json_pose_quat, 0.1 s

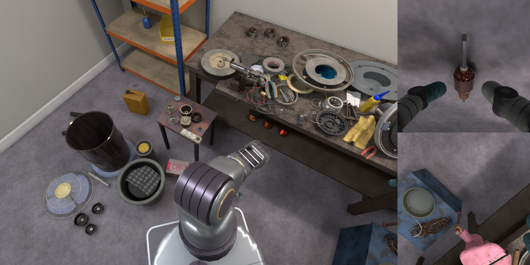R 717 2 1017, 0 0 -100, 0 100 0, 202, tips 0 -119 232, 37 116 235, 0 116 235, -37 116 235. L 239 454 76, 15 29 -95, -96 28 -7, 56, tips 0 44 232, 37 -164 207, 0 -41 234, -37 -164 207. Camera -10 67 1694, 11 49 -86, 98 -22 0
{"right": {"position": [0.717, 0.002, 1.017], "rotation": [0.001, 0.000, -1.000, 0.001], "gripper": 0.202, "thumb": [0.000, -0.119, 0.232], "index": [0.037, 0.116, 0.235], "middle": [0.000, 0.116, 0.235], "ring": [-0.037, 0.116, 0.235]}, "left": {"position": [0.239, 0.454, 0.076], "rotation": [0.149, -0.596, 0.786, 0.069], "gripper": 0.056, "thumb": [0.000, 0.044, 0.232], "index": [0.037, -0.164, 0.207], "middle": [0.000, -0.041, 0.234], "ring": [-0.037, -0.164, 0.207]}}

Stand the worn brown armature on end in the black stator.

{"right": {"position": [0.716, 0.002, 1.017]}, "left": {"position": [0.244, 0.460, 0.052], "rotation": [0.150, -0.596, 0.786, 0.068], "gripper": 0.054, "thumb": [0.000, 0.043, 0.232], "index": [0.037, -0.165, 0.207], "middle": [0.000, -0.040, 0.234], "ring": [-0.037, -0.164, 0.206]}}
